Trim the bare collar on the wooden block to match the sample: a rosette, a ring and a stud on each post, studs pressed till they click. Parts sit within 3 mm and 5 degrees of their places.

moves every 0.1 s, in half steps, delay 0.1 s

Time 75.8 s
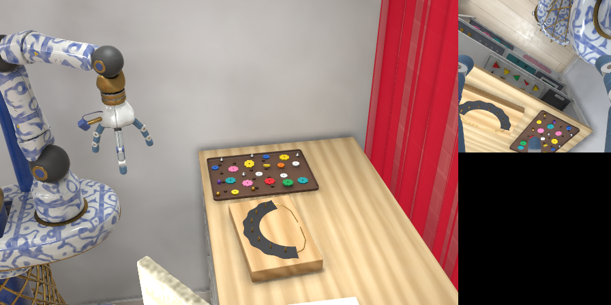C532 R426679539499600500483500598142t500418647i571541647m429541647e351619571

hold
R510510511t500506500i495497500m505497500
R525528526t500512500i490494500m510494500
R525528526i490494500m510494500
R513514514t500509499i491495499m509495499
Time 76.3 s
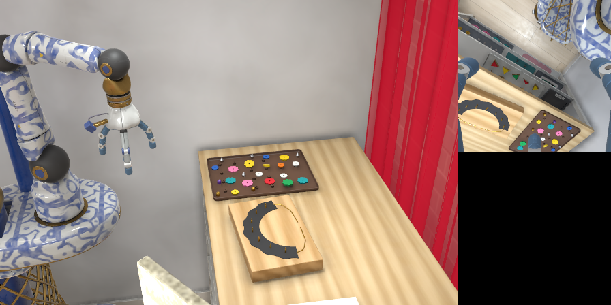C532 R429683543499600500483500598127t500429647i562536647m438536647e353619571

Rt500506500i491495500m509495500
Rt500505500i490495500m510495500
Rt500506500i490494500m510494500
Rt500507500i490494500m510494500
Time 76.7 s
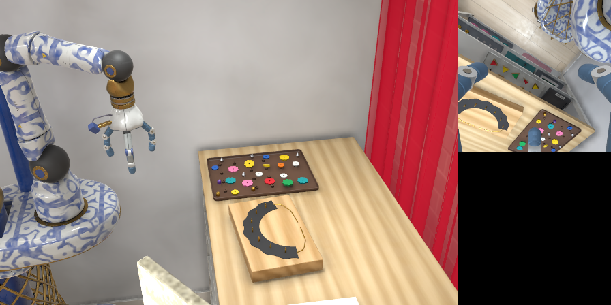C532 R430683543499600500483500598105t500436647i551530647m449530647e354619571

Rt500508500i490494500m510494500 B504501499
Rt500508500i490494500m510494500 B512502498
R503500501t500508500i490494500m510494500 B520503497
Rt500508500i490494500m510494500 B527503495
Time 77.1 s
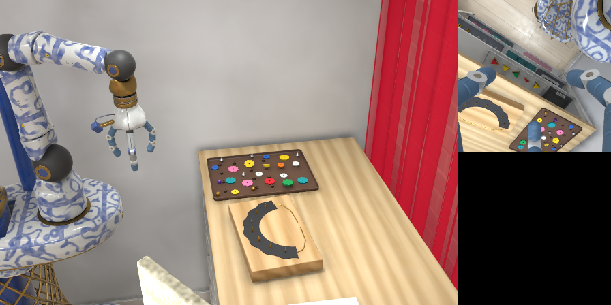C532 R434683545499600500483500599081t500446647i539523647m461523647e358619573

Rt500509500i489494500m511494500 B533504494
Rt500510500i489494500m511494500 B538505493
Rt500512500i489494500m511494500 B542506492
Rt500512500i495497500m505497500 B545506492
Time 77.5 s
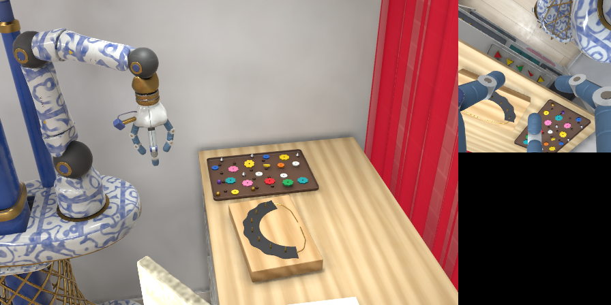C532 R447683547499600500485500599058t500456647i529517647m471517647e369619576

Rt500512500i496497500m504497500 B546506492
Rt500512500 B544506492
Rt500502499i494496498m506496498 B542506492
Rt500502500i499500500m501500500 B538505493
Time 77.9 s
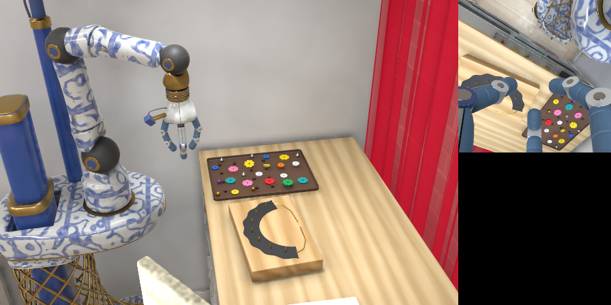C532 R466683551499600500487500599040t500470647i524513647m476513647e388619581

Rt500501500i499500500m501500500 B533505494
Rt500506499i496498499m504498499 B526504496
Rt500502500i501501500m499501500 B518503497
Rt500502500 B510501498
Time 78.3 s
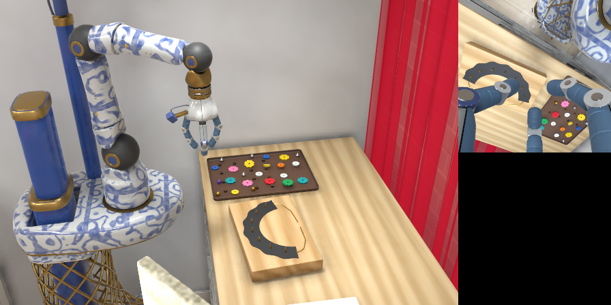C532 R478683553499600500489500599033t500473646i520512646m480512646e403619585

hold
hold
hold
hold
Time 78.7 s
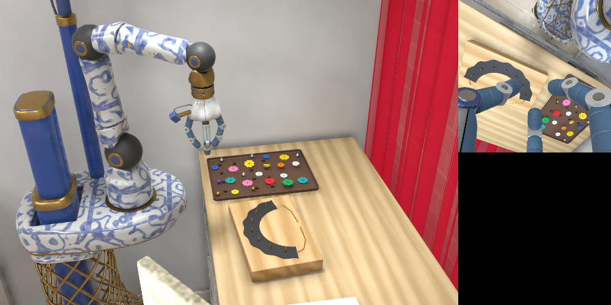C532 R479683553499600500489500599036t500474646i522513646m478513646e405619586

hold
hold
R503500501
R512502501498500501500
R530506504496500502500
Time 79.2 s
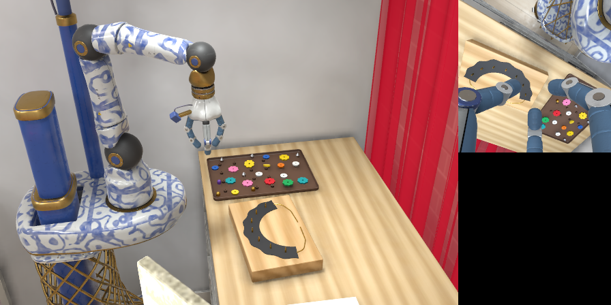C532 R480683553499600500489500599037t500474646i523513646m477513646e406619586

R554512508495498503500
R579518514494498501500
R599528523492498502500
R614540537492496502500
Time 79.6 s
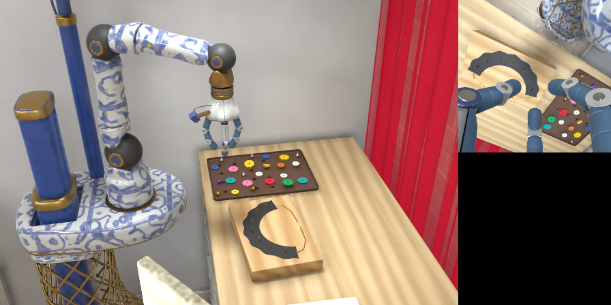C532 R496687556496600494488505599037t500474646i523513646m477513646e421618582

R629554555493494499500
R636568574494494496500
R637584591497494495500
R629596608499494494500
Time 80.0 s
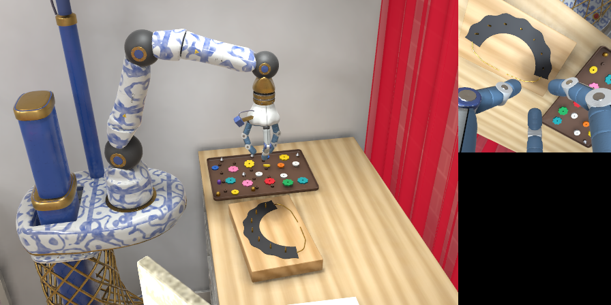C532 R526702570496599490484510598037t500474646i523513646m477513646e448625581

R616606622504496494500
R598610631506496495500e607568525
R579612631508498494500e592572528
R560606624511500495500e576572531
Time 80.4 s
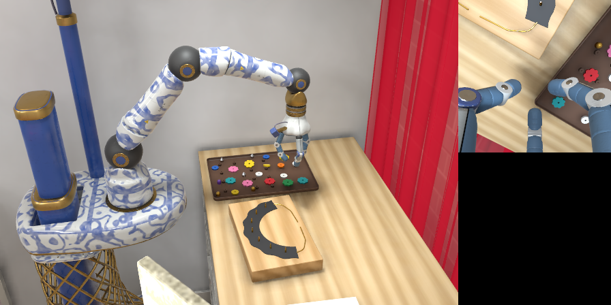C532 R548726597498600492481507598037t500474646i523513646m477513646e473640586

R541596613511500495500e561566531
R528582593509502496500e546556527
R516564572508502498500
R509544549
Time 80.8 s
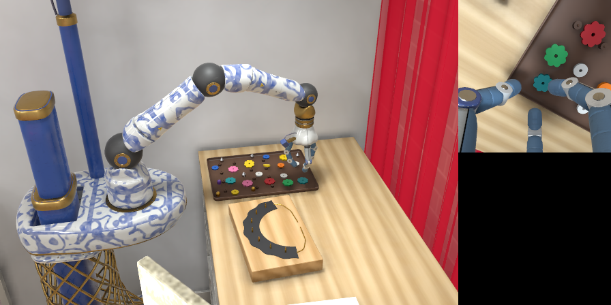C532 R555744618499600498482502598037t500474646i523513646m477513646e484654593

R505522524504500498500
hold
hold
hold
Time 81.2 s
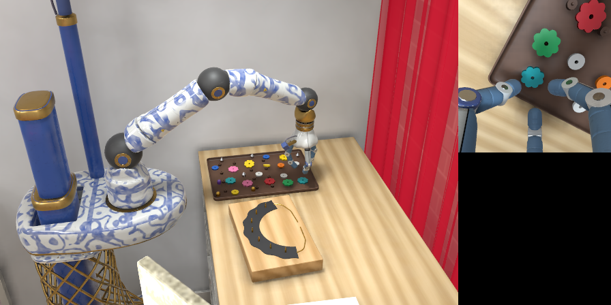C532 R556747621499600500482500598037t500474646i523513646m477513646e485656594

hold
R501530497502502499500
R503556497
R503552497
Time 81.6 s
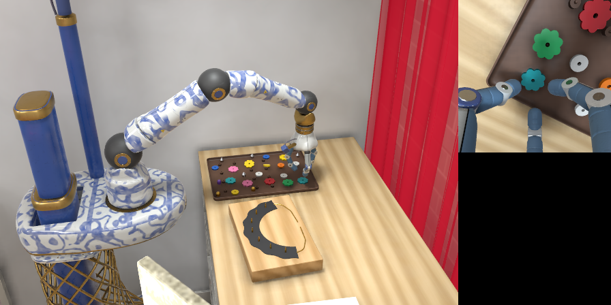C532 R556752621500600500483500599037t500474646i523513646m477513646e486656594

R502532499
R500516500
R500508500
hold
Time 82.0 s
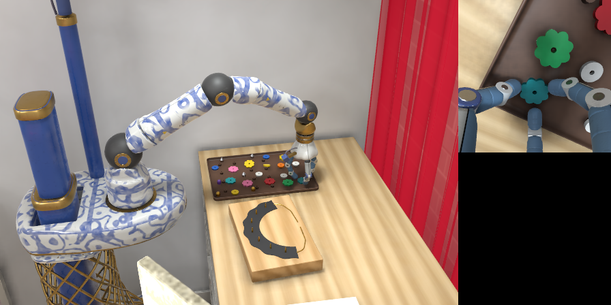C532 R557758621500600500483500599037t500474646i523513646m477513646e488660594

R500500500
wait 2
Rt500505500i496498500m504498500
hold
Ri496497500m504497500
Rt500505500i496497500m504497500
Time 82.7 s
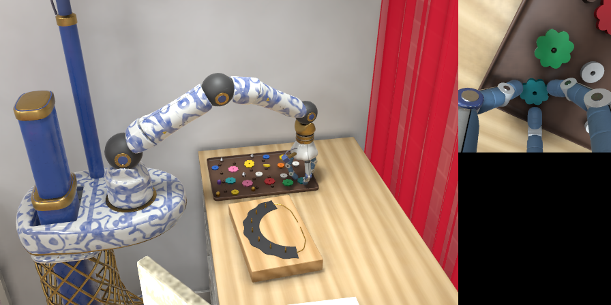C532 R557759621500600500483500599030t500478646i520512646m480512646e488660594

Ri496497500m504497500
Rt500504500i496498500m504498500
Rt500505500i496497500m502499500
Ri500500499m500500499
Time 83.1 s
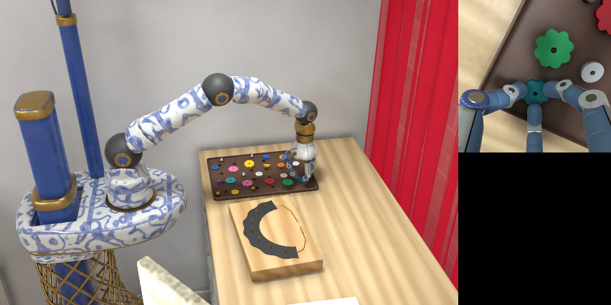C532 R557758621500600500483500599022t500482646i517510647m483510647e488660594

Rt500501500i498499499m502499499
Rt500503498i494496497m507496497
Rt500506496i489494495m511494495
Rt500506497m510494496
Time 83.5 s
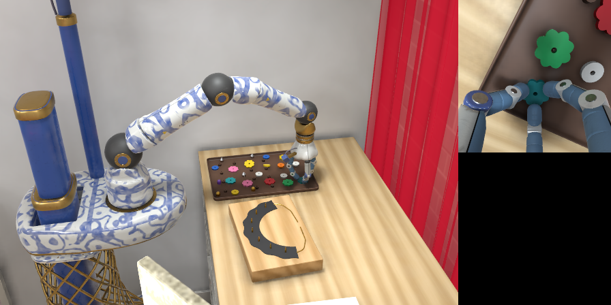C532 R557758621500600500483500599022t500483647i517509647m483510647e488660594

R499496498t500505498i491496497m509496497
R499488498t500506498i490495496m510495496
R499478498t500505498i491496496m509496496
R495470494
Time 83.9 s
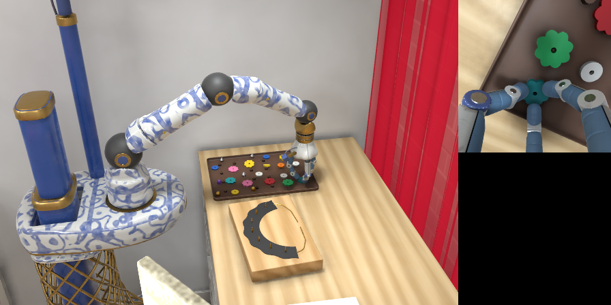C532 R556757621500600500483500599021t500483647i517509647m483509647e487659594

R488460484
R478452471
R468446455
R460444442500500500500
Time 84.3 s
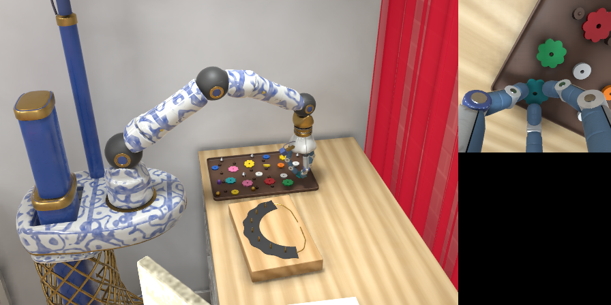C532 R553748616500600501483500599021t500483647i517509647m483509647e481650589

R454446433t500506497i490495495m510495495
R449454429t500507497i489494495m511494495
R447464423i488494494m512494494
R446474421
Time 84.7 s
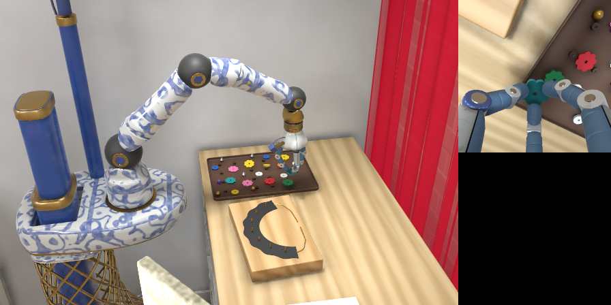C532 R544738604501600501483499599021t500483646i517509647m483509647e472640583

R445480420
R444486418498500501500
R447492423
R453496432
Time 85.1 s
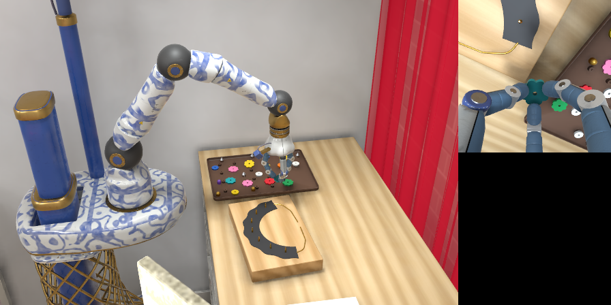C532 R531733586501600501483499599021t500483647i517509647m483509647e460631577

R460498442
R467500453
R479500470
R491500486
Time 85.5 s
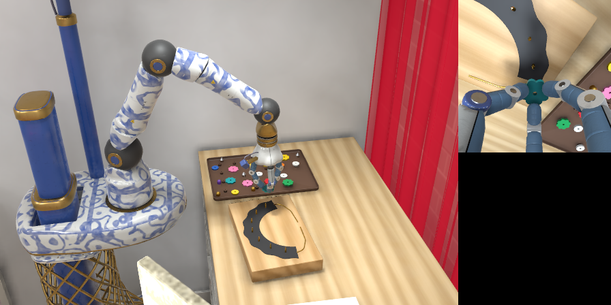C532 R521733573501600501483499599021t500483647i517509647m483509647e451627573

hold
hold
hold
R500520500
R501542502
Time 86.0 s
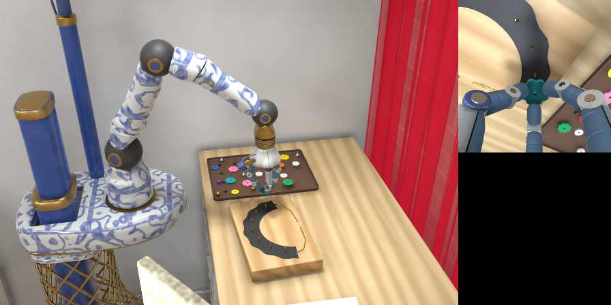C532 R521733572501600501483500599021t500483647i517509647m483509647e452627573

R501546502
R498538501
R498528501
R500522500
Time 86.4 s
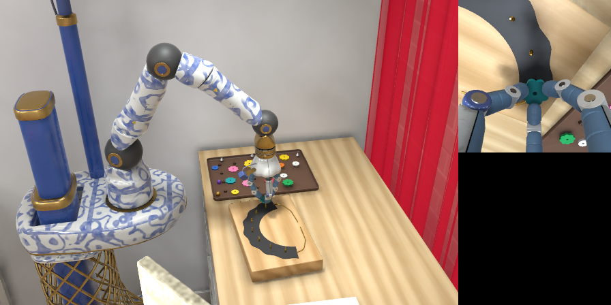C532 R520742572500600501483499599021t500483647i517509647m483509647e456630572

R500518500
R500518500
R500516500
R500512500
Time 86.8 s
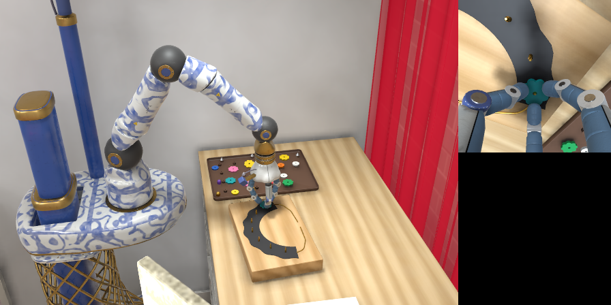C532 R521746572500600501483499599021t500483647i517509647m483509647e458631571

R500506500
hold
hold
Rt500506497i490495495m510495495
Rt500500498i496499497m504499497
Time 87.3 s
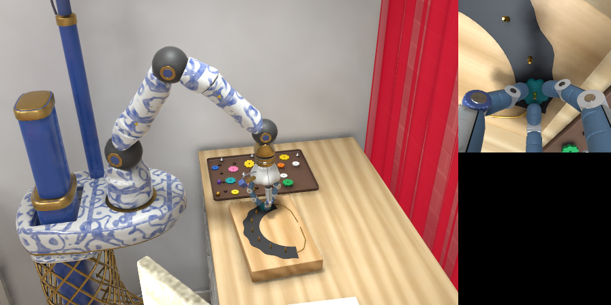C532 R520748572500600501483499599021t500483647i517509647m483509647e459631571

Rt500493500i503503499m497503499
Rt500491500i505505500m494504500
Rt500491501i506505500m493505500
Rm495503501
Rt500499500i502501500m498501500
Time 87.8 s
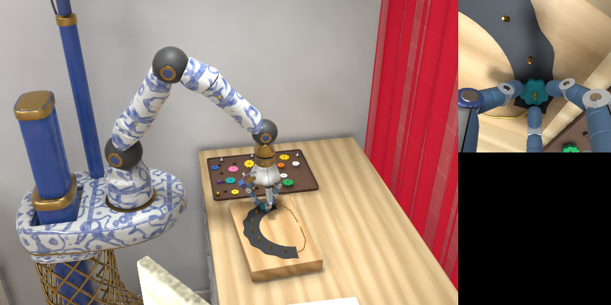C532 R521748572501600501483499599034t500475646i521512646m479512646e459631571

hold
R500490500
R500478500
R496470511500502500500
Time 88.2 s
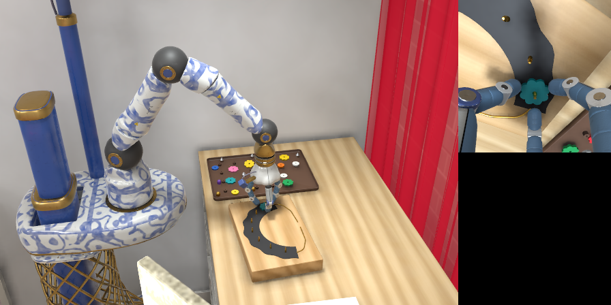C532 R521746572501600501483500599038t500474646i523514646m477513646e458630571

R489470529
R481478553500502500500
R472490577500502500500
R467500590501504502500
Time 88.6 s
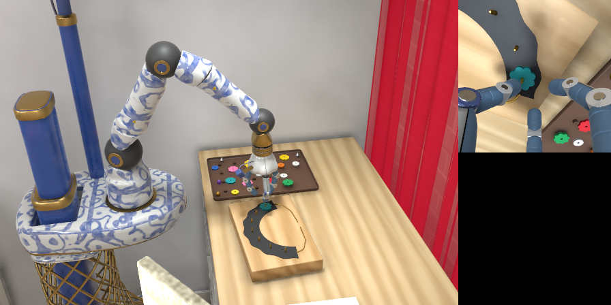C532 R518741578501600500485500599037t500474646i523514646m477513646e454628575

R465504596501504502500
R465506596501504502500
R465510596501504502500
R465512596501504502500
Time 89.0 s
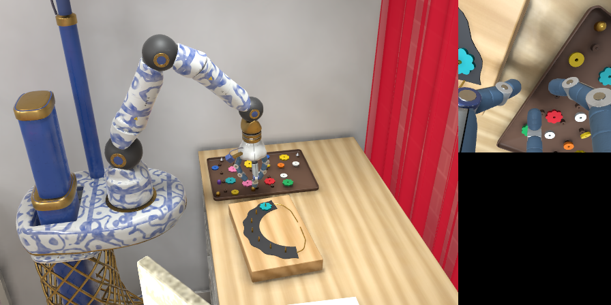C532 R510742602501600500488500599037t500474646i523514646m477513646e451626584

R465514596500504500500
R465516596502504499500
R465518596503504501500
R467520590501504502500
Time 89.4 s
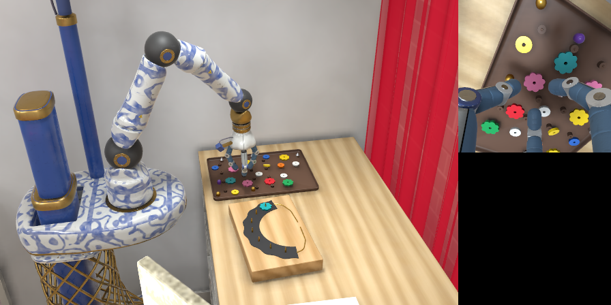C532 R503745623501600500491500600037t500474646i523514646m477513646e453627592

R471520580
R476518566502502499500
R480516551503502501500
R488512532
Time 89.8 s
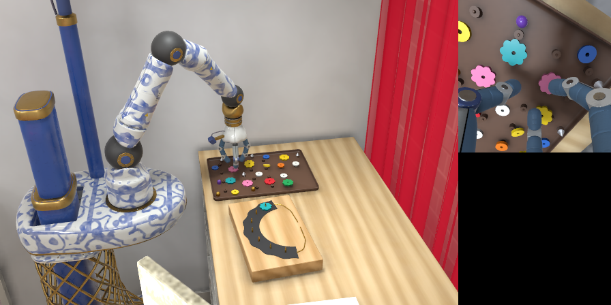C532 R498750639500600500493500600037t500474646i523514646m477513646e456630600

R495506513
R499500503
hold
hold
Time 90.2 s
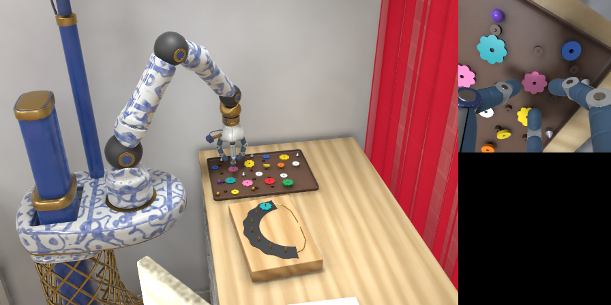C532 R497751642500600500494500600037t500474646i523514646m477513646e456631601

hold
R500514500
R503528501
R503532501
R500526500
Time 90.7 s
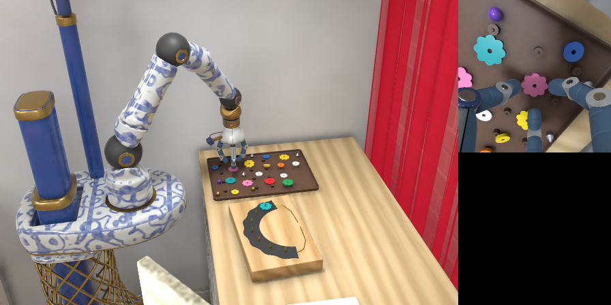C532 R497755643500600500493500600037t500474646i523514646m477513646e459633602

R499516498
R500508500
hold
hold
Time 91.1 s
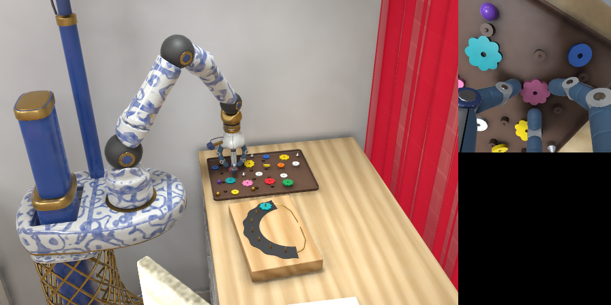C532 R497758643500600500493500600037t500474646i523514646m477513646e461634603

hold
Rt500505500i496498500m504498500
hold
Rt500505500i496498500m504498500
Rt500505500i496497500m504498500
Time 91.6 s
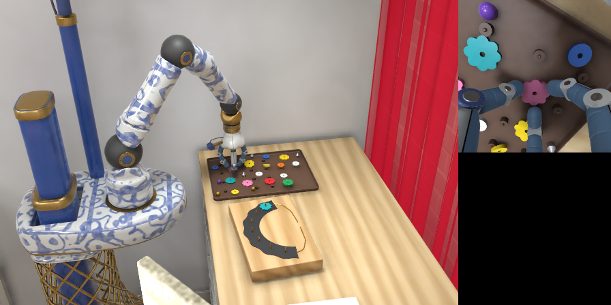C532 R497758643500600500493500600029t500478646i520512646m480512646e461634603

Rt500505500i496497500m504498500
Rt500505500i496497500m504498500
Rt500505500i496498500m504497500
Rt500505500i500500499m500500499
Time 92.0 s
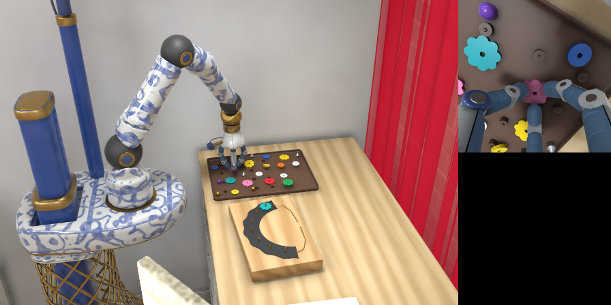C532 R497758643500600500493500600022t500484647i517510647m483510647e461634603

Rt500501500i497499499m503499499
Rt500504498i493496497m507496497
Rt500506496i489493495m512493495
Rt500507496
R499496498
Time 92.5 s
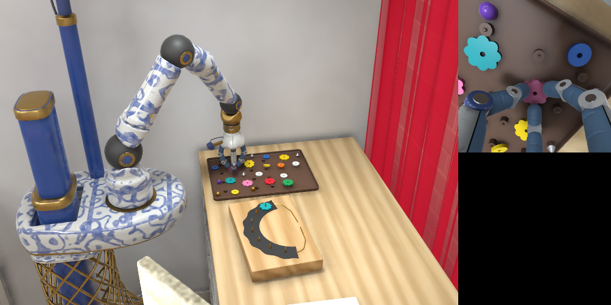C532 R497758643500600500493500600021t500484647i517509647m482510647e461634603

R499488498
R502478495500502500500
R504468489
R506460475500504500500
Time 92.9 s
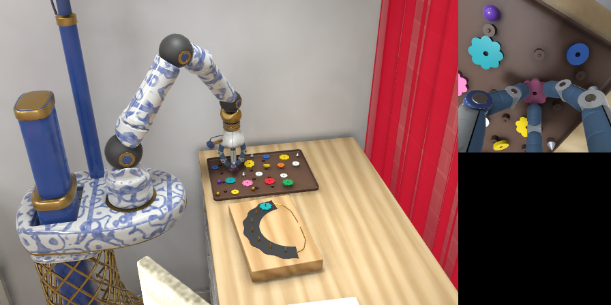C532 R497755642500600500494500600021t500484646i517510647m482510647e458632601

R510454456500506500500
R514450436500508500500
R518450419498510501500
R521452408498510501500
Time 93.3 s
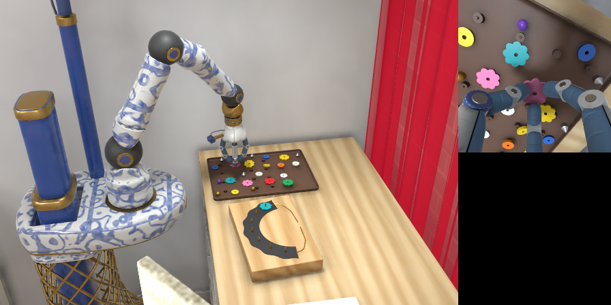C532 R499746633500600501498499600021t500484646i517510647m482510647e452627595

R523458401498512501500
R522466400498512501500
R523474399498510501500
R524480396498510501500
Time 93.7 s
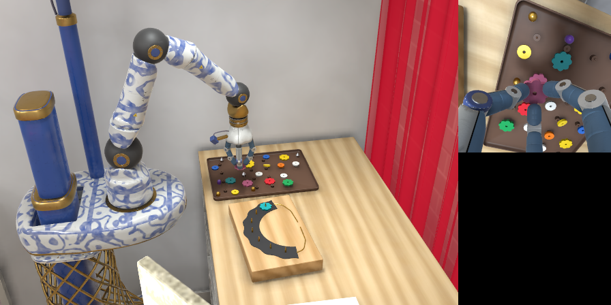C532 R504736609500600500508500600021t500484646i517510647m482510647e443623585

R524484396499512498500
R524488396499512498500
R524492396498512501500
R524496400498510501500
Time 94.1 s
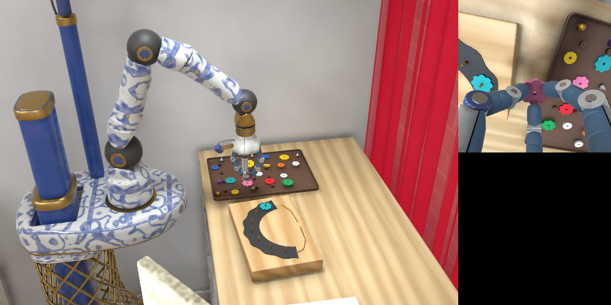C532 R508733589500600501515499599021t500484646i517510647m482510647e442622581

R520496409498508501500
R516498424497508499500
R512500441497508499500
R508500461
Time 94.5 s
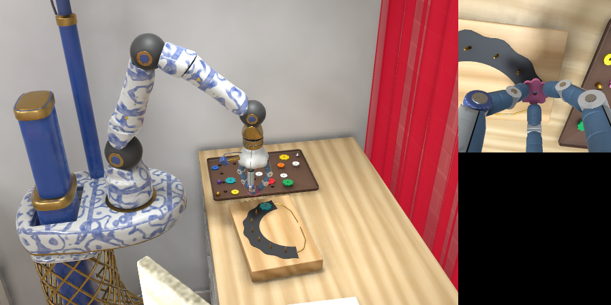C532 R512732569500600501522499597021t500484646i517510647m482510647e445624576

R503500483
hold
hold
R501522502500496500500
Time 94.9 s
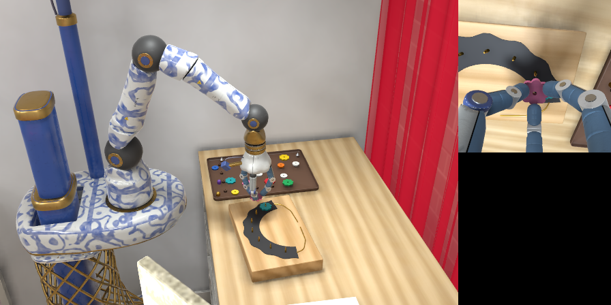C532 R513732564500600500524500597021t500484646i517510647m482510647e446624575

R501544502500494500500
R503548501
R500540500
R498528501
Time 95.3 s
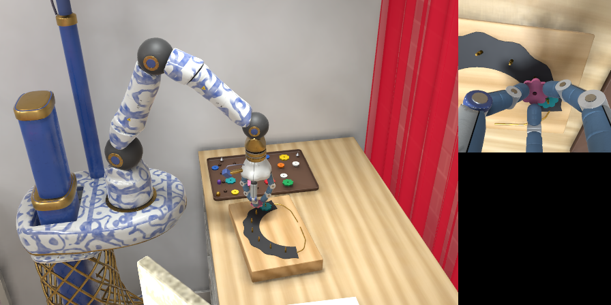C532 R513740564500600500521500598021t500484646i517510647m482510647e450626574

R500520500
R500518500
R500518500
R500516500
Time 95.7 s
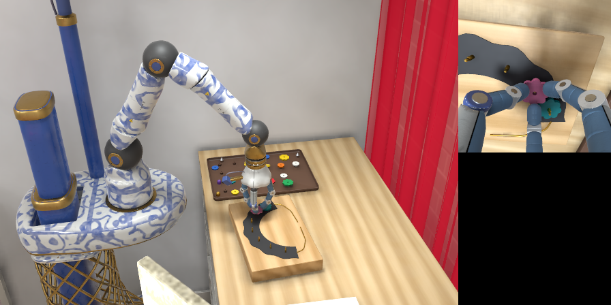C532 R513745564500600500522500598021t500484646i518509647m483510647e454628573

R500512500
R500506500
hold
hold
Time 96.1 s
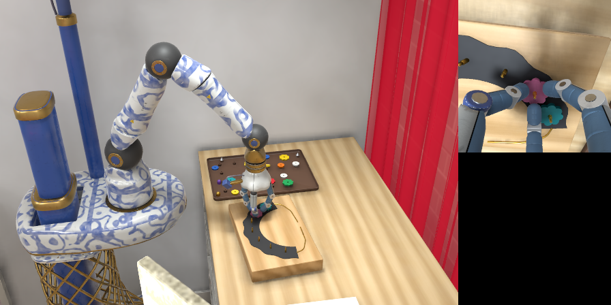C532 R513747564500600500522500598021t500484646i518509647m483509647e455628572

Rt500506497i490495495m510495495
Rt500499498i496498497m504498497
Rt500492500i503502499m497502499
Rt500490501i505504500m494504500
Rt500491501i506505500m493505500
Rm496503500
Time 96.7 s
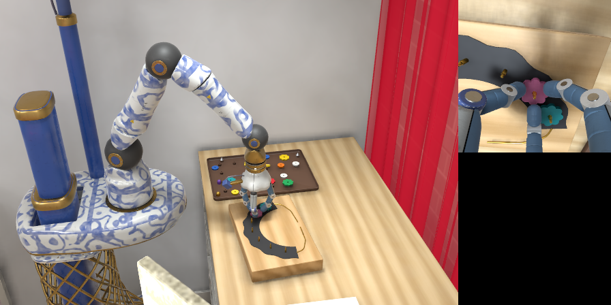C532 R513748564500600500522500598031t500476647i520511646m480511646e455629572

Ri502501500
hold
R500492500
R500478500
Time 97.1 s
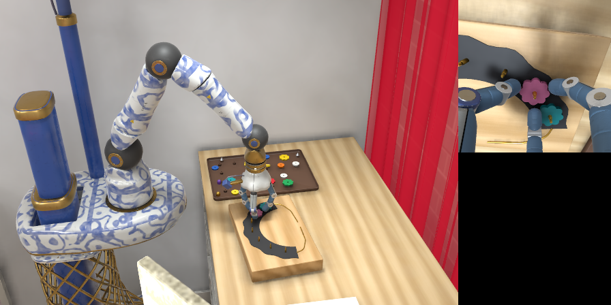C532 R513748564500600500522500598038t500473646i523513646m477513646e455629572

R503468512
R510468531500498500500
R518478558
R525490583500498500500
